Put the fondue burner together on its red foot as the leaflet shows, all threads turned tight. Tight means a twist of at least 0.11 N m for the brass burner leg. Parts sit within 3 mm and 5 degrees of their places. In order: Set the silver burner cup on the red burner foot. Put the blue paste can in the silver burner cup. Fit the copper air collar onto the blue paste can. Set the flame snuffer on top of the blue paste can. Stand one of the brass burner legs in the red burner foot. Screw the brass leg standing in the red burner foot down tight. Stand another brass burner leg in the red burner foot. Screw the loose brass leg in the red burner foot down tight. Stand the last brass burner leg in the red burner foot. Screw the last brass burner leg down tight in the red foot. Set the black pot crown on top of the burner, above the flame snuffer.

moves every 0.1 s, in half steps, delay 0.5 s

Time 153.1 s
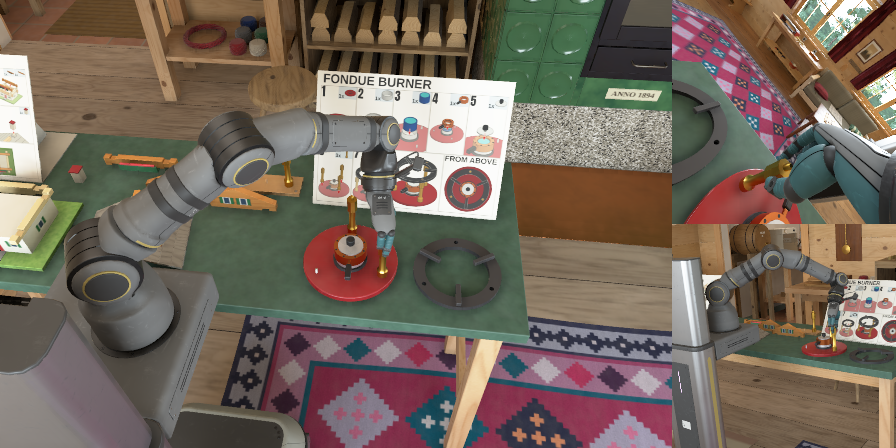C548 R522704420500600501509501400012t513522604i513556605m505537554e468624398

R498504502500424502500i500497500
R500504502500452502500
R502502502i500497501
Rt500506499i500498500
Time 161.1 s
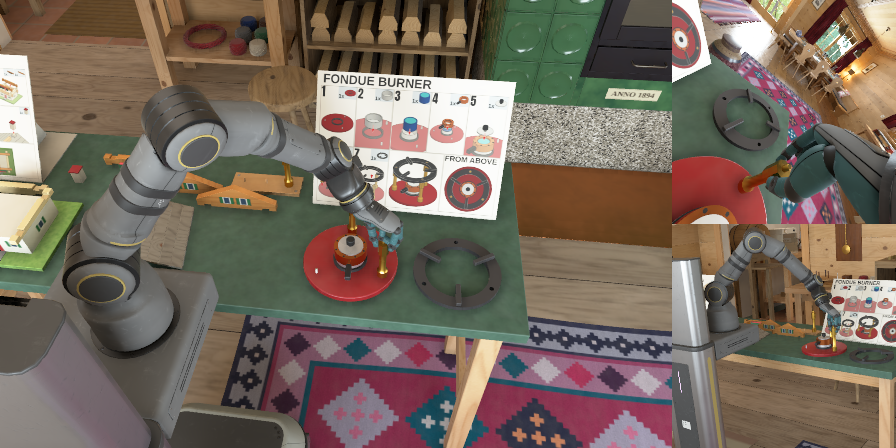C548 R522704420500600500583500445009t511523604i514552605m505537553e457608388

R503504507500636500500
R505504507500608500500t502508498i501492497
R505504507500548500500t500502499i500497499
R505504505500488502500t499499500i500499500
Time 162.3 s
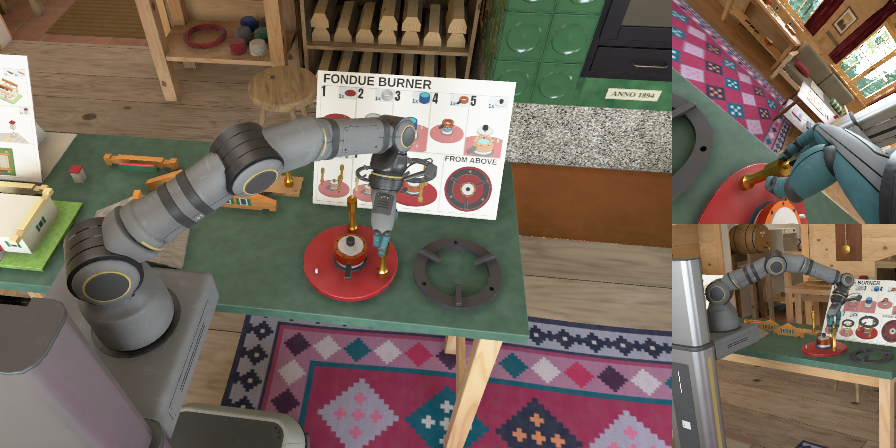C548 R521704420500600500482500402012t513523604i513557605m505537553e471632400

R496504503500364500500t501499500
R496504501500392502500i500495500
R498504500500452502500t500503500i501498499
R500504502500514502500t500509499i501493498m500500498
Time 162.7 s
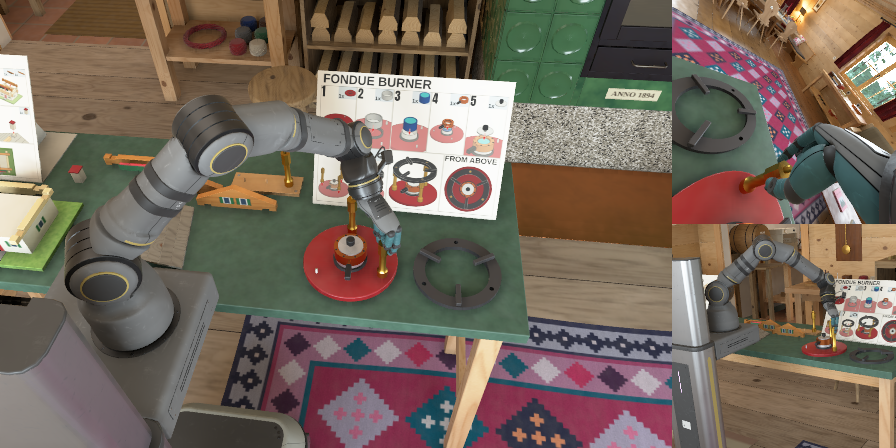C548 R522704420500600500560500420013t512522604i513556605m505537554e463616394

R503504504500574500500t501513497i502489496m500500497
R505504503500616500500
R502504502500640500500i501488497m500500497
R502504502500652500500t502511497i501489497
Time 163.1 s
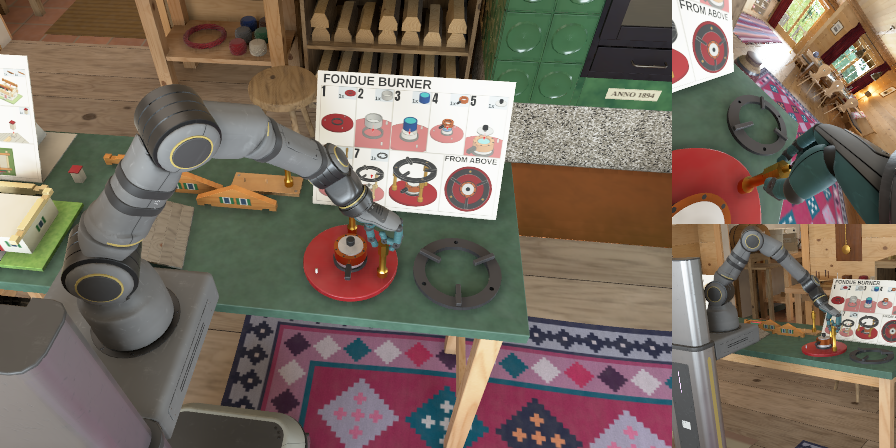C548 R522704420500600499597499476012t513521604i513554606m505536562e455606385

R500504502500656500500m500500497
R501504504498656500500t503512497
R501504504498656502500
R501504506498654502500m500500498
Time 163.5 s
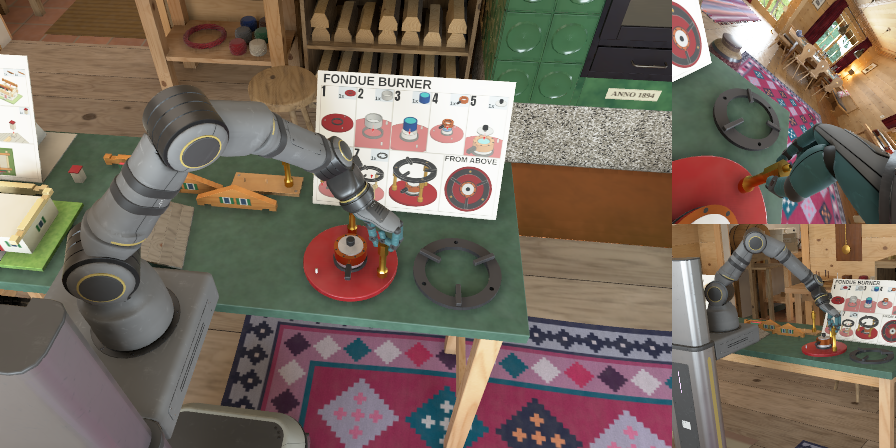C548 R522704420500600500583500445008t512524604i513553605m506536559e457608388

R503504507500636502500
R503504507500608502500t502508498i501492498
R503504507500550502500t500502499i500497499m500500501
R503504506498490500500t499499500i500499500
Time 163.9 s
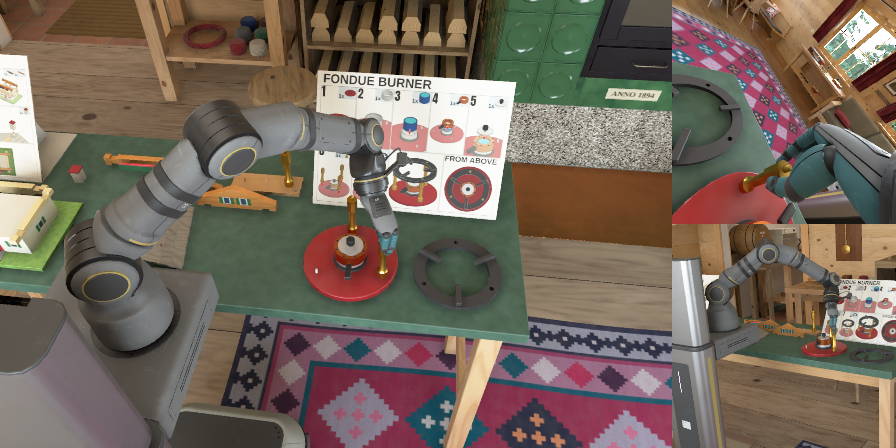C548 R522704420500600501518500402008t512524604i513553605m506537556e465620396

R503504506498430500500t499498500i500500499
R503502504500388500500t499497500i500501500
R503502504500364500500
R504502501500352500500t499499500
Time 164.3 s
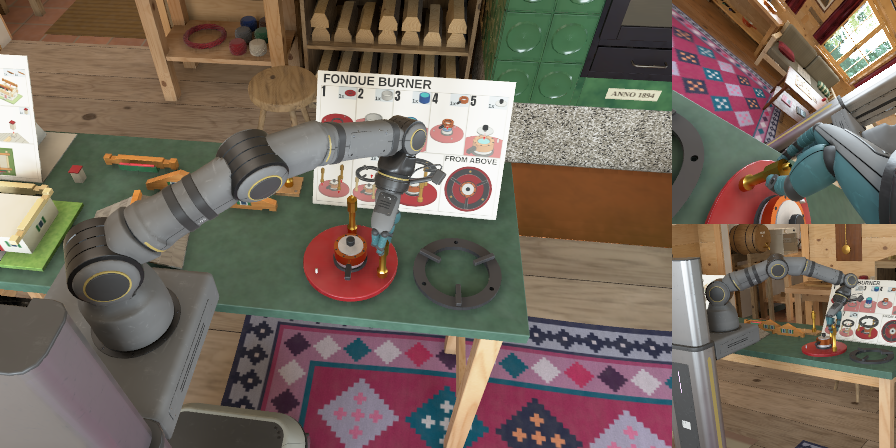C548 R522704420500600501452501412008t513525604i513555605m506537555e473636401

R502502502498348500500
R500502502498346500500
R499504504498346500500t501500500i500501500m500500502
R498504502500350502500m500500504
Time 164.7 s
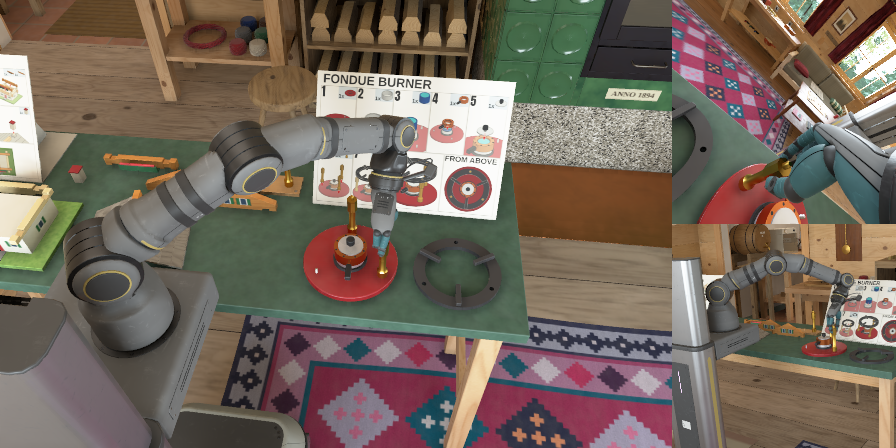C548 R521704420500600500482500402012t512522604i512557605m506537556e471632400

R498504502500368502500
R498504500500390502500t500499501i500496500m499500505
R498504500500424502500t500501500i500497499
R500504502500454500500t500506499i501493498m500500501
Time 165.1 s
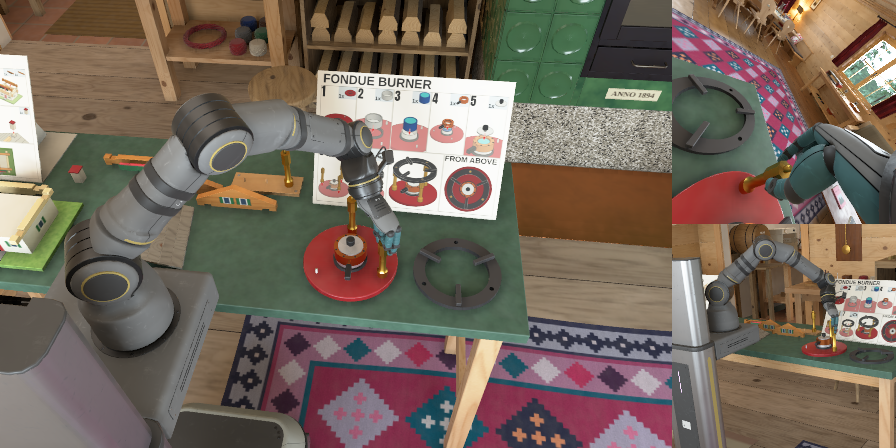C548 R522704420501600500558500418013t512522604i512557606m506537556e463616395

R502504502500476500500t501512497i502489497m500500497
Rt501513497i502488497
Rt501511497m500500497
Rm500500497
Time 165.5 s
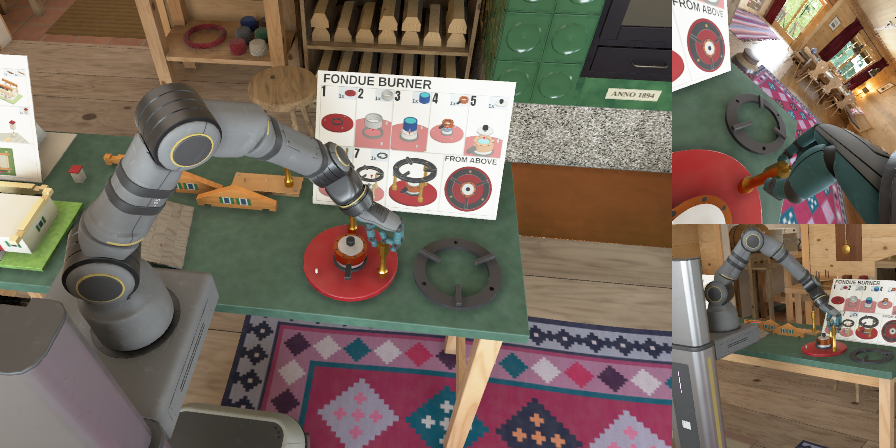C548 R522704420500600499597500474013t513521605i512556606m505536561e455606386

hold
Rm500500497
R502502502500506500500
R502502502500526500500
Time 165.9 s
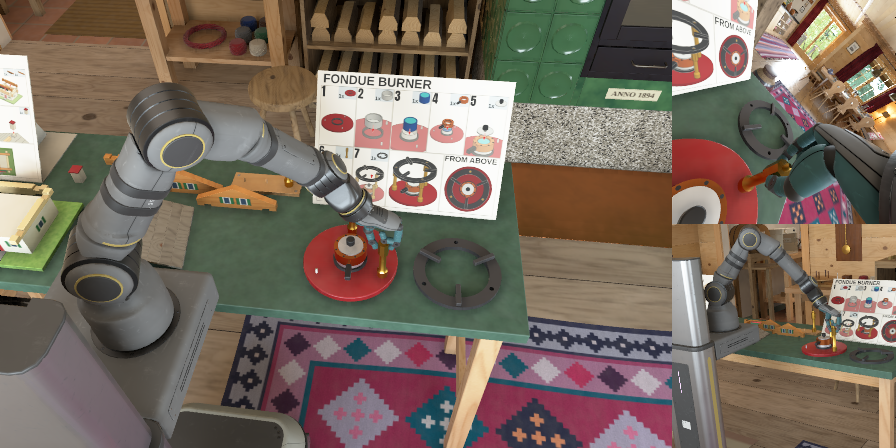C548 R521704420500600499599500489008t513524604i513554605m505536559e454605384

R505502503500552500500m500501498e503506514
R505502503500588502500
R504502501500618502500
R502502502500640500500
R500504502500650500500
R500504502498654500500
